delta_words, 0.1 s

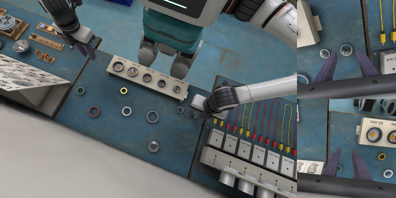R -243 571 367, 1 100 0, 91 -1 -41, 32. L 248 674 125, 0 100 0, 91 0 -41, 52. Base. Camera 720, 3 96 28, 100 -4 0

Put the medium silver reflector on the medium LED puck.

R left 51 up 6 away 14 tipleft 1 L right 0 tipaway 0
